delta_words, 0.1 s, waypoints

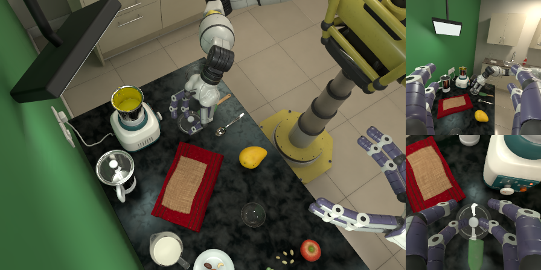R 2 1237 661, -35 87 -34, -69 0 73, 83, tips 29 -57 234, 29 52 234, -29 26 232, -29 -25 232. L 402 723 253, -75 7 65, 65 -8 76, 202, tips 29 117 235, 29 -117 234, -29 -117 234, -29 117 234. Camera 2122, 5 90 43, 100 -6 0

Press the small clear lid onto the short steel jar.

R left 5 up 80 near 2 tipaway 0 open 1t500499500i500500500m500492498r500509497 L right 0
